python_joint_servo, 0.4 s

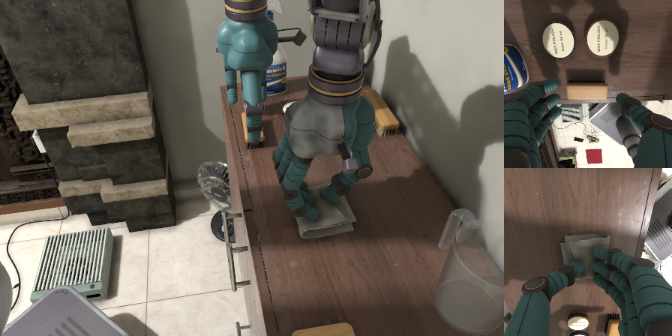R joints 41 48 18 99 -54 38 -120, 618 -470 45, -1 2 -100, -71 71 2, 21, tips 0 -25 230, 37 24 234, 0 24 234, -37 25 234. L joints -58 102 -76 65 75 70 40, 739 -217 75, 0 1 -100, -74 -67 0, 131, tips 0 81 232, 37 -78 235, 0 -78 235, -37 -78 234. Torso joints 199. Camera 97 -714 631, 58 46 -67, 59 -81 -4
right.servo_j([0.714, 0.837, 0.312, 1.724, -0.935, 0.661, -2.098])
right.gripper.move(0.021)
right.move_thumb(0.000, -0.025, 0.230)
right.move_index(0.037, 0.024, 0.234)
right.move_middle(0.000, 0.024, 0.234)
right.move_ring(-0.037, 0.025, 0.234)
left.servo_j([-1.009, 1.788, -1.335, 1.127, 1.302, 1.230, 0.693])
left.gripper.move(0.131)
left.move_thumb(0.000, 0.081, 0.232)
left.move_index(0.037, -0.078, 0.235)
left.move_middle(0.000, -0.078, 0.235)
left.move_ring(-0.037, -0.078, 0.234)
torso.move(0.199)

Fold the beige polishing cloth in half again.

right.servo_j([0.713, 0.843, 0.309, 1.721, -0.938, 0.658, -2.096])
right.gripper.move(0.023)
right.move_thumb(0.000, -0.028, 0.231)
right.move_index(0.037, 0.025, 0.235)
right.move_middle(0.000, 0.024, 0.235)
right.move_ring(-0.037, 0.025, 0.235)
left.gripper.move(0.132)
left.move_index(0.037, -0.079, 0.235)
left.move_middle(0.000, -0.079, 0.235)
left.move_ring(-0.037, -0.079, 0.234)
